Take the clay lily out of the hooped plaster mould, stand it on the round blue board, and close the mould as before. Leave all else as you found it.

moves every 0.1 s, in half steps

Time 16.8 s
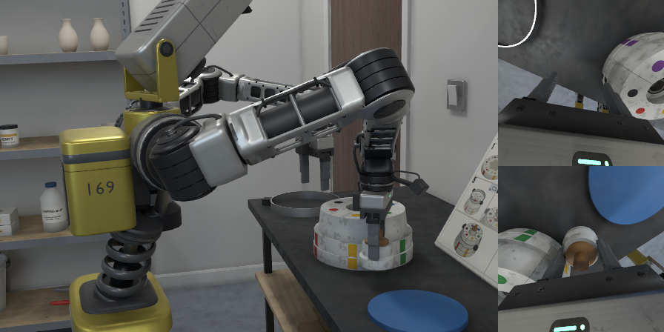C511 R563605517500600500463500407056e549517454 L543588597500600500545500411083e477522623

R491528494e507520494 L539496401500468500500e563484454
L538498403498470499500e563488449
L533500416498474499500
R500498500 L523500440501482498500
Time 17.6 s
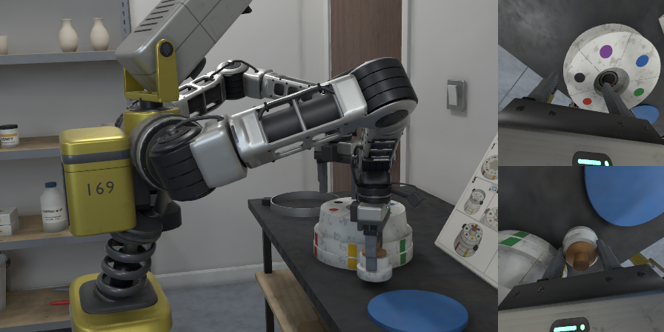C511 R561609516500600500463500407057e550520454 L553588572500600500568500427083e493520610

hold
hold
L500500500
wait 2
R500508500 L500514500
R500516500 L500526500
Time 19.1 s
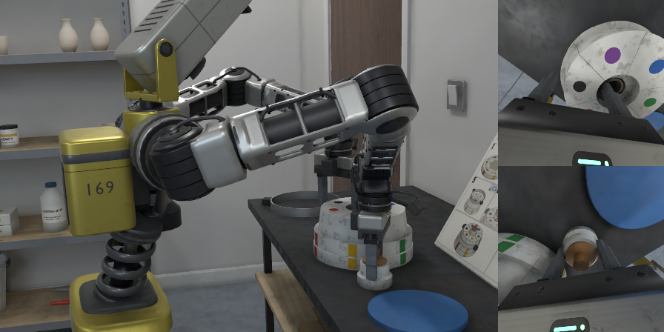C511 R562613516500600500463500407058e550522455 L553596572500600500568500426078e494524610

hold
R500502500
R500498500 L502498501
R500480500 L502486501
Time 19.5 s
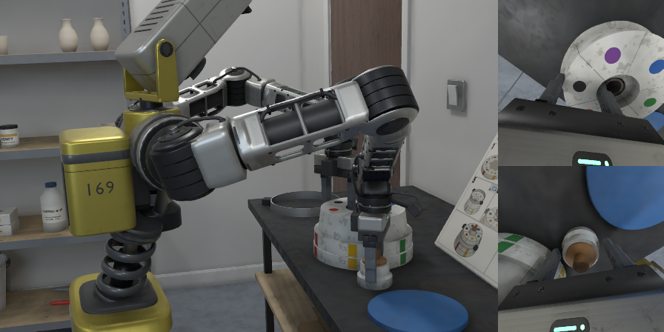C511 R562614516500600500464500407080e550522455 L553596572500600500568500427061e494524610

R500460500 L499474502
R498438499 L491470507
R499422502 L481472516e478478513
R499414514 L471478531
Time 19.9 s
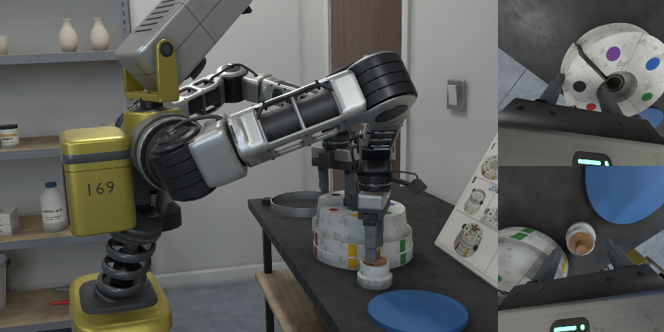C511 R562601516500600500464500407080e548516452 L551591574500600500568500426061e492521612

R497418531500502500500 L465486544500498500500
R492444559e489474549 L473492564500490500500
R488472586500500500503 L488494581500482500500
R489490594 L513498587500476500500
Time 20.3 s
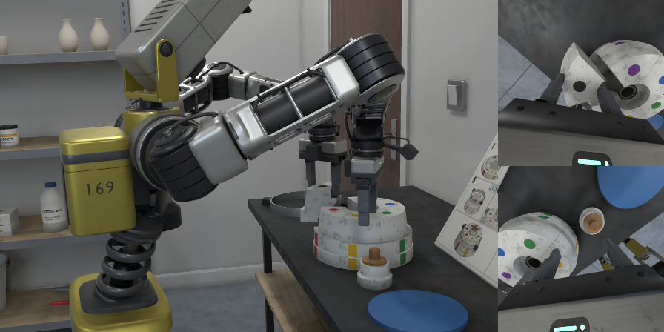C511 R560588529500600500463500407080e546511461 L546589588501600500573499432061e482521619

R491496589500502500500 L536502583502472501500
R493500566 L552512576502470501500
R494502543 L557524569500470500500e535522482
R498500521 L556532565500472500500e542526476
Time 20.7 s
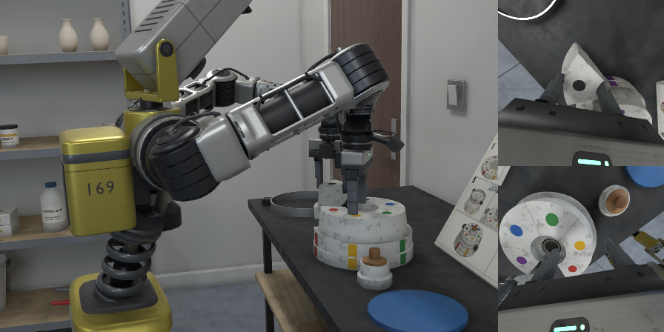C511 R558588544500600500462500407083e545514476 L556593605500600500586500450061e486525618

L552532559501476498500e543528474
L539526543503482499500e533524476
L524516527503488499500
L513504511
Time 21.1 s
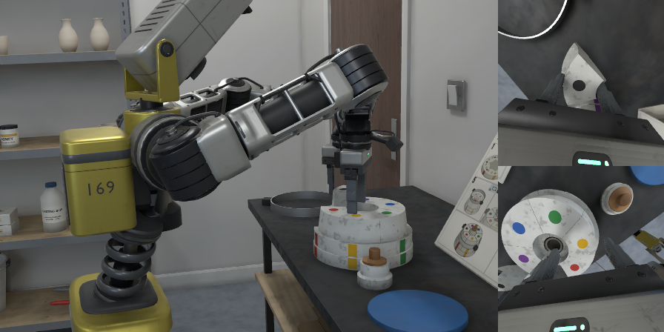C511 R558588545500600500462500407083e544514476 L564599615500600500593500463061e493531613

R498500499 L504498501
L501496498500500500500
hold
hold
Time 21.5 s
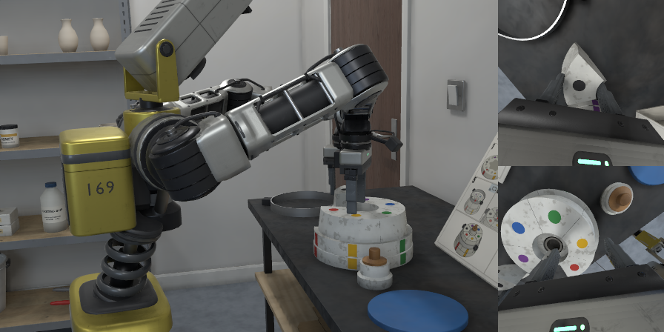C511 R558588545500600500462500407083e544514476 L565599616500600500593500463060e494531613

hold
R500512500 L498502499501500503500
R500526500 L499510497502500505500
R501532498 L501514498504500506500
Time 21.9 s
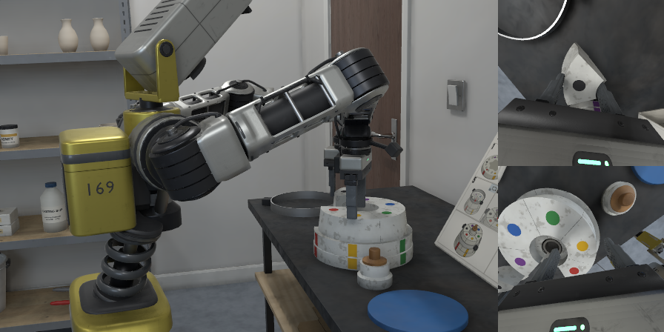C511 R558591545500600500462500407083e545516477 L565601615498600502593503463060e495532612

R499530497 L501514498
R498522499 L500510500501500503500
R500514500 L500508500
R500506500
